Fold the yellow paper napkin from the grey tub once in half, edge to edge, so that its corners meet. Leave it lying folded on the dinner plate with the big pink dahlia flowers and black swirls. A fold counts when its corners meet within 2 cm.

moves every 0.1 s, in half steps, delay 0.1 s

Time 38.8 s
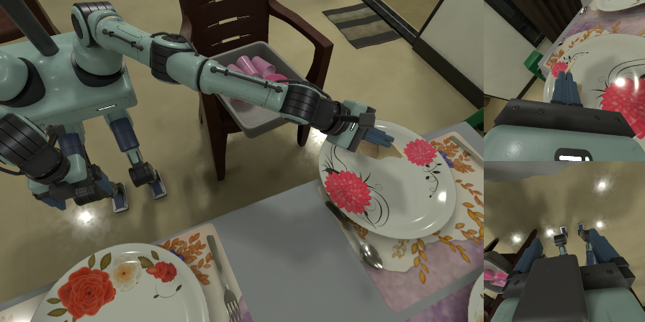C561 R411648309500600500408500461094e356557348 L582622333592539491465567434002e462603373

hold
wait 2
L498506496502500500500
L497514492504500498500
L493522485506500497500
L490528479506500497500
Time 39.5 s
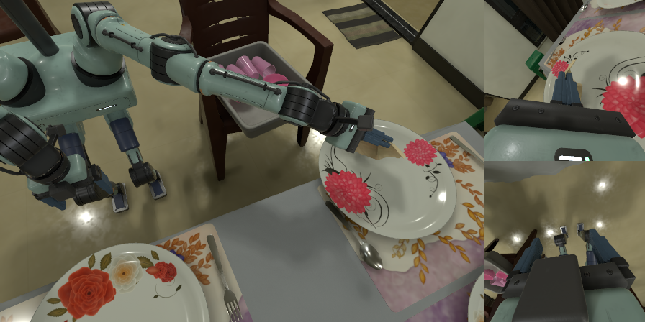C561 R411648309500600500408500461094e356557348 L582623333592539492466568435002e462603373

L484528473
L481526466502502498500
L479522464498502500500
L479522464
L481518468496502502500
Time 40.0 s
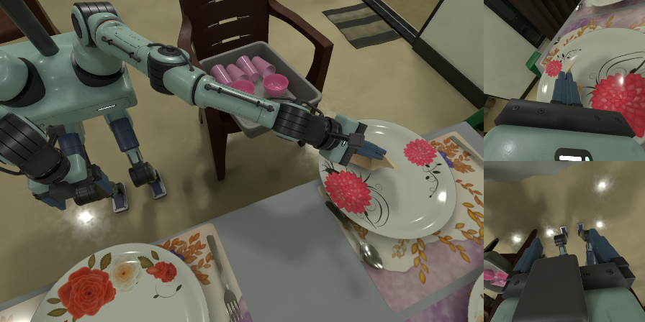C561 R411648309500600500408500461094e356557348 L579627328592538492466570437002e460607370

L482516472
L488510481
hold
L498502496
hold
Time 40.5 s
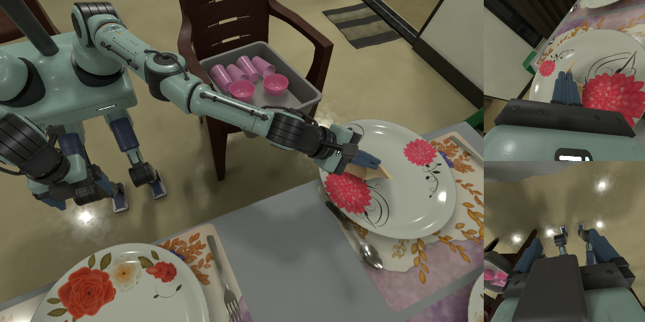C561 R411648309500600500408500461094e356557348 L577630324592538491465568436002e459610368

hold
hold
hold
L496488496506504497500
L493478493513510493500
L487468485523518490500
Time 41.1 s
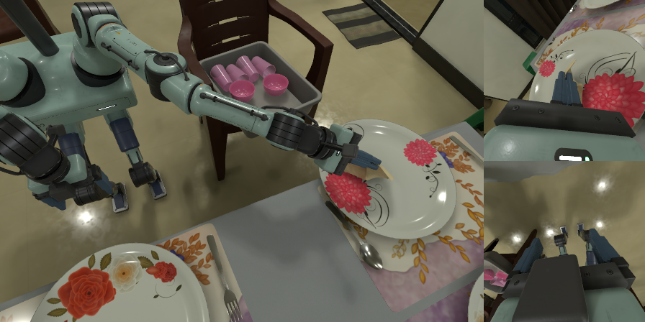C561 R411648309500600500408500461094e356557348 L577629323592538491465569437002e459610368

L483468483531524487500
L482474480536528483500
L480484480538528481500
L480490478540530481500
L480494478540530481500
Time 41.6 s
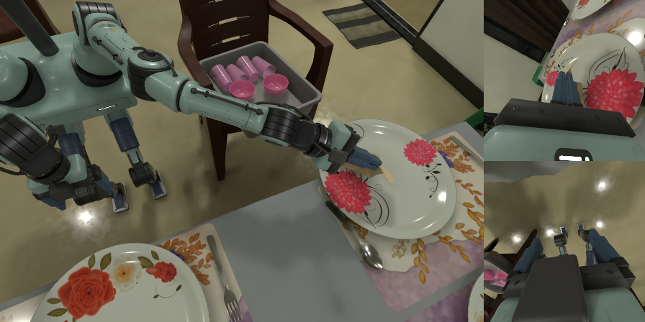C561 R411648309500600500408500461094e356557348 L574624320593532483464583457002e452604362

L480498478540530481500
L480498476540530481500
L478498476540530479500
L478498474540530481500
L480498478536526483500
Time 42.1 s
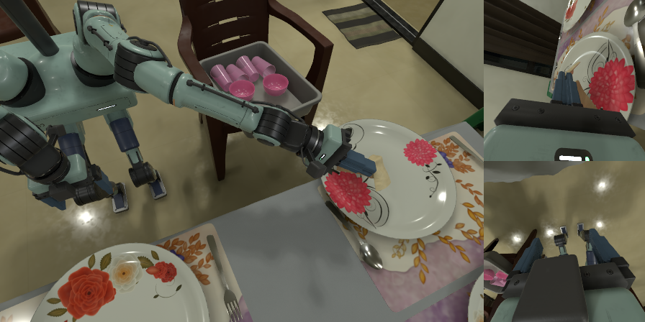C561 R411648309500600500408500461094e356557348 L570623316593526472470594487002e448597361

L484498481527522486500
L489500487519514490500
hold
hold
hold
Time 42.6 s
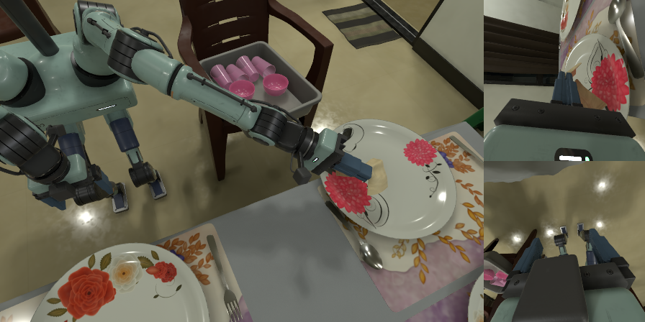C561 R411648309500600500408500461094e356557348 L568623313591524466476597505002e447592362

hold
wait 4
L505506494498508504500
L509506487493514507500
L514506479489522509500
L515506471487528511500
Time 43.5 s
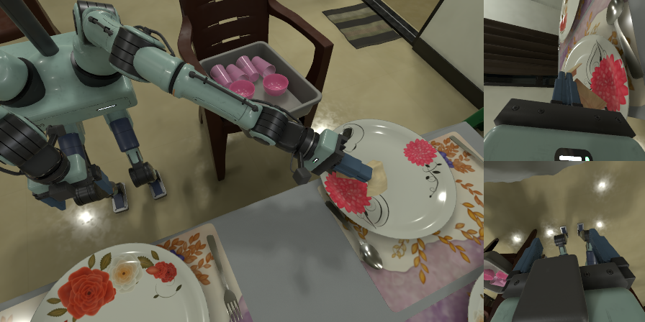C561 R411648309500600500408500461094e356557348 L568624312590524463475597505002e449591364

L509502463487528511500
L504502454487526511500
L496504449489520511500
L488510449491514509500
L484516454493510509500
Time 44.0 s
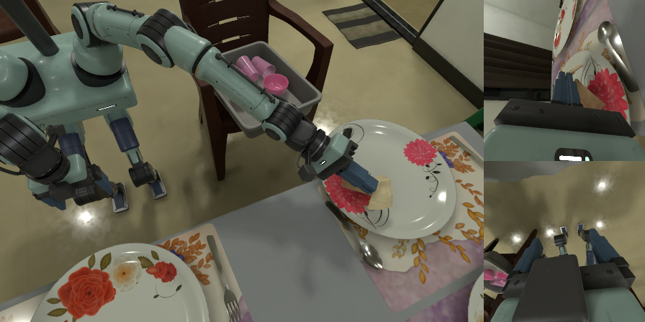C561 R411648309500600500408500461094e356557348 L570626306581527448469595501002e461592376

L481516460
L484514471497504506500
hold
hold
hold
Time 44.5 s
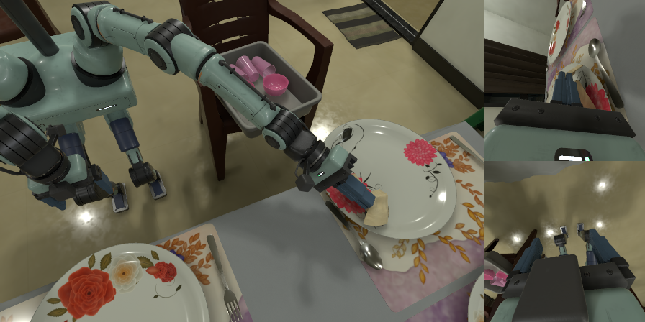C561 R411648309500600500408500461094e356557348 L567628299577529443465594500002e463596376

hold
hold
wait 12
Le507500509
Le507500511
Le509500511
